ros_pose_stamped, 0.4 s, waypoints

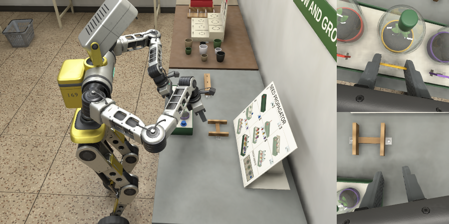R 506 -158 173, 37 4 -93, 12 -99 0, 32. L 398 81 83, 47 -6 -88, -13 -99 0, 39. Base. Camera 292 -1135 1065, 4 75 -66, 100 -7 -2
right_pose: {position: {x: 0.5063, y: -0.1584, z: 0.1730}, orientation: {x: -0.980, y: -0.059, z: -0.190, w: 0.011}}
right_gripper: {position: 0.0317}
left_pose: {position: {x: 0.3980, y: 0.0808, z: 0.0829}, orientation: {x: 0.968, y: -0.064, z: 0.243, w: 0.016}}
left_gripper: {position: 0.0389}
base: {forward: 0.0000, left: 0.0000, turn_left: 0.000}

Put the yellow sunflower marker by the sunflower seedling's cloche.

left_pose: {position: {x: 0.3980, y: 0.0808, z: 0.0789}, orientation: {x: 0.968, y: -0.064, z: 0.243, w: 0.017}}
left_gripper: {position: 0.0329}
base: {forward: 0.0002, left: 0.0000, turn_left: 0.000}
